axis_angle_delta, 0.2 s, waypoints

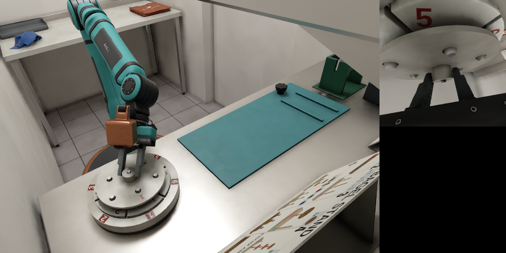R 503 -180 88, 51 -58 -64, 75 66 0, 36. Camera 982 -316 583, -64 46 -61, 63 77 -7

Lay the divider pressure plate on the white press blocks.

position: 0.0 0.1 -1.1; rotation: -0.76 -0.64 0.07 0.1; gripper: 2.6
